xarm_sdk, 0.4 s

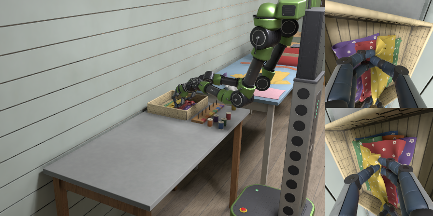R 692 -80 67, 47 0 -88, -88 -1 -47, 0, tips 0 -6 146, 12 6 147, -12 5 147. L 691 85 68, 47 1 -88, 88 1 47, 0, tips 0 -10 138, 12 -16 145, -12 -9 143. Base. Camera -466 2096 897, 50 -80 -35, -85 -53 -1
right.set_servo_cartesian([691.9, -79.7, 67.5, -152.1, -0.3, -89.6])
right.set_gripper_position(0)
right.move_thumb(0.0, -6.1, 145.7)
right.move_index(11.5, 5.9, 146.8)
right.move_middle(-11.5, 4.8, 146.7)
left.set_servo_cartesian([690.6, 85.3, 67.9, 152.0, -0.1, 90.5])
left.set_gripper_position(0)
left.move_thumb(0.0, -9.5, 138.2)
left.move_index(11.5, -15.9, 145.2)
left.move_middle(-11.5, -8.6, 143.0)
base.move(0.0, 0.0, 0.0)

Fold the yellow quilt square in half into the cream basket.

right.set_servo_cartesian([672.7, -79.5, 55.0, -149.8, -0.1, -89.6])
right.move_thumb(0.0, 28.7, 120.9)
right.move_index(11.5, -22.3, 130.5)
right.move_middle(-11.5, -22.7, 129.5)
left.set_servo_cartesian([671.3, 85.9, 55.0, 150.2, -0.1, 90.5])
left.move_thumb(0.0, -26.6, 124.4)
left.move_index(11.5, 7.1, 134.2)
left.move_middle(-11.5, 7.6, 134.7)
